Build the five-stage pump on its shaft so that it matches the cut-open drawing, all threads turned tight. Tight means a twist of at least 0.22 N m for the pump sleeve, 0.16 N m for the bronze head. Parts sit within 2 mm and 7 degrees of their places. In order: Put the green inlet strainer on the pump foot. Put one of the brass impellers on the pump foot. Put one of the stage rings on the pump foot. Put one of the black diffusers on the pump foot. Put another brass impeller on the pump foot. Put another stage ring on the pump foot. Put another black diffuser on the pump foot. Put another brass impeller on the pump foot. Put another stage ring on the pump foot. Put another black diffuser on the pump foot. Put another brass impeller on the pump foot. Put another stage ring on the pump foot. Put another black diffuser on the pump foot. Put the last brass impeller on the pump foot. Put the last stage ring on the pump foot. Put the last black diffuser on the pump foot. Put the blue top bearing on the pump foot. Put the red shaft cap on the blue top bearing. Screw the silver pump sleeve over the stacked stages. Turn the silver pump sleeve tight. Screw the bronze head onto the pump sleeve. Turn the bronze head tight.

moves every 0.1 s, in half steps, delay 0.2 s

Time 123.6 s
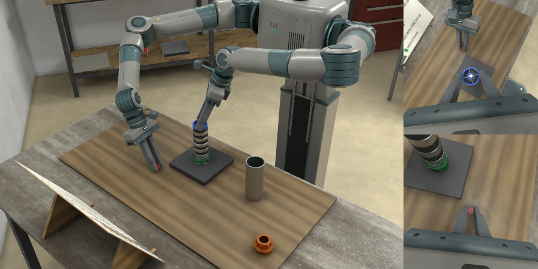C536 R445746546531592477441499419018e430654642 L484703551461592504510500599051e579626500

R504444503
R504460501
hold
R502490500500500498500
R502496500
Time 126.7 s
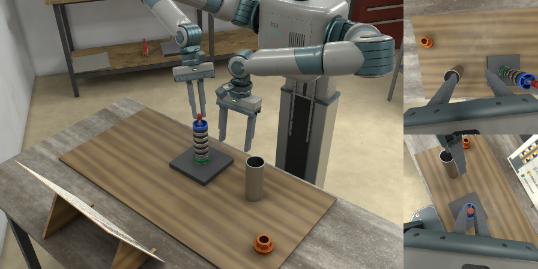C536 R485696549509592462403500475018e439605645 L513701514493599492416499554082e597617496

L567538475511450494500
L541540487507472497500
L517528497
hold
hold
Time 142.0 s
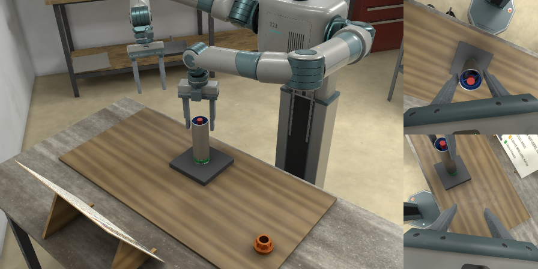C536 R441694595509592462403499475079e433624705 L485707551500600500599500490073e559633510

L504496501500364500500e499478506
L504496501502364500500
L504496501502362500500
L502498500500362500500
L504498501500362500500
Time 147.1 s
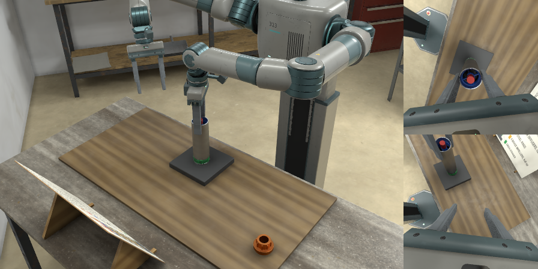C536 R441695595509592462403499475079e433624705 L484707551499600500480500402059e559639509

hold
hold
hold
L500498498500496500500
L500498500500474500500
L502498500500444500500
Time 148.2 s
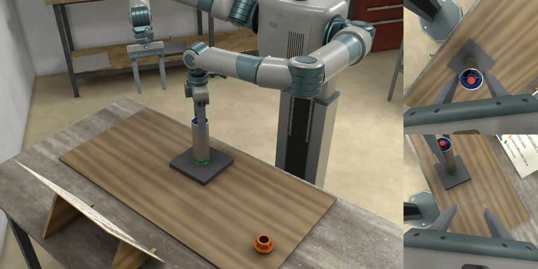C536 R441695595509592462403499475079e433624705 L485707551500600500525500403072e559638509

L504498501500364500500
L504498501500364500500e499484504
L502498500500362502500
L502498500500362502500
L504498501500362502500
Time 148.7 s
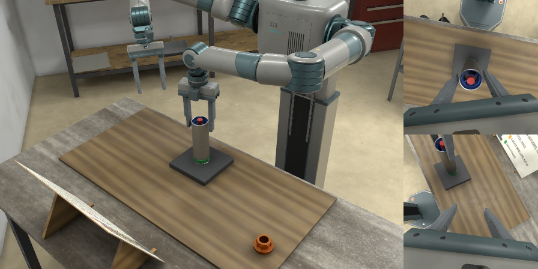C536 R441695595509592462403499475079e433624705 L485707551500600500595500470072e559634510

L504498501502364500500
L504498501502364500500e499480506
L504498499500362500500
L504498501500362500500
L502496500500362502500
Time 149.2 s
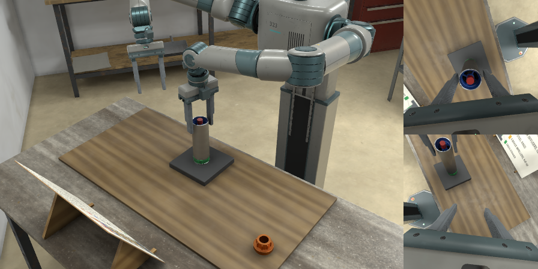C536 R441695595509592462403499475079e433624705 L485707551500600500576500565072e559631511

L502498500500362502500
L504498501500362500500
L504498501500364500500
L502498500500364500500e496474512
L504498501500366500500
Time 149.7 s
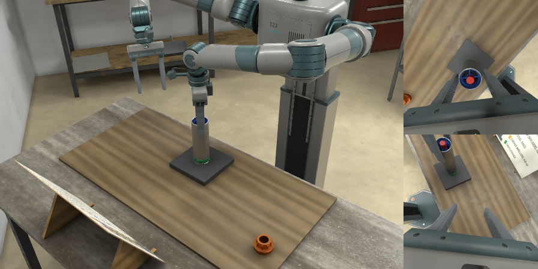C536 R441694595509592462403499475079e433624705 L485707551500600500483500599072e559626512

L502496500500382500500
L504498501500404500500
L504498501500438500500
hold
hold
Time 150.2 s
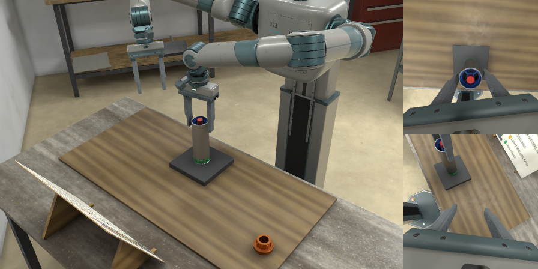C536 R441695595509592462403499475079e433624705 L485707551500600500411500546072e559620514

hold
hold
L502498500500500502476
hold
hold
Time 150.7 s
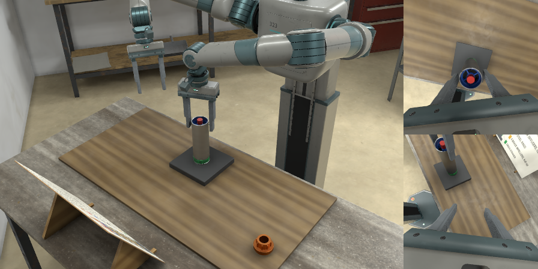C536 R441695595509592462403499475079e433624705 L485707551500600500406500534072e559619514

hold
L504498499500506500500
L504498499500528500500
L504498499500556500500
L504498501500588500500
L502498500500614500500
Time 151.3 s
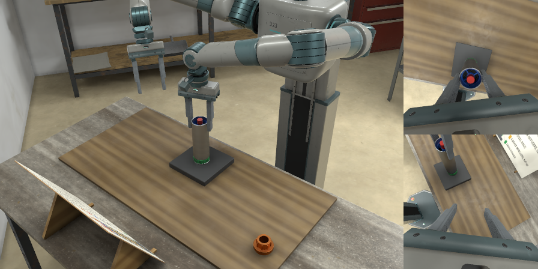C536 R441695595509592462403499475079e433624705 L485707551500600500408500538058e559620514

L502498500500628500500
L502498500500634500500e497526493
L502498500500636500500
L502498500500638500500
L502498502500638500500
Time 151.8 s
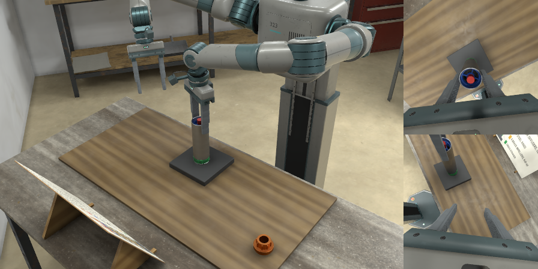C536 R441694594509592462403499475079e433624705 L485707551500600500464500593058e559625512

L502498502500638500500
L502498502500638500500
L501498504500638500500e496518499
L501498504500638500500
L503498505500636500500
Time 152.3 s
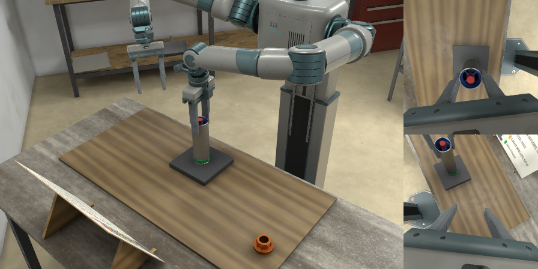C536 R441695594509592462403499475079e433624705 L485707550500600500561500579058e560630511

L503498505500636500500
L503498505500638500500
L503498507500638500500
L505498507500638500500
L505498505500638500500e498512500
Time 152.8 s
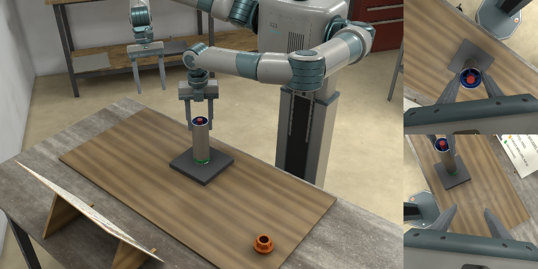C536 R441695594509592462403499475079e433624705 L484707550500600500600500490058e559634510

L505498505500638500500
L505498505500638500500
L507498505500634500500
L507498505500618500500
L508498503500596500500
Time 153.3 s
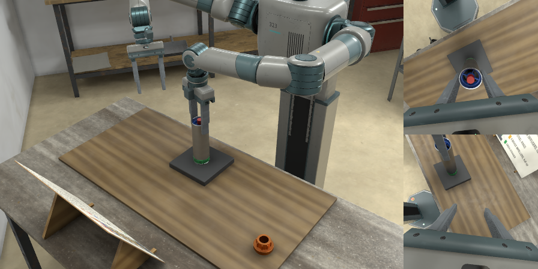C536 R441695595509592462403499475079e433624705 L484707550500600500543500410058e559637510

L508498503500562500500
hold
hold
hold
hold
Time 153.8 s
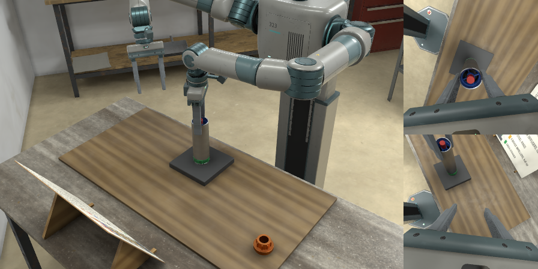C536 R441695595509592462403499475079e433624705 L484707551500600500481500402058e559639509

L508498503500500500514
hold
hold
hold
L502500500500494500500
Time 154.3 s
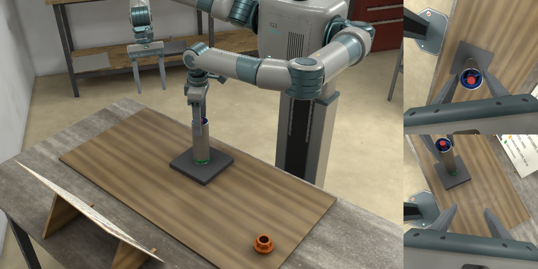C536 R441694595509592462403499475079e433624705 L485707551500600500480500402073e559639509

L502500500500472500500
L502498500500444500500
L504496501500412500500
L504496501500386502500e500486502
L504498499500372502500
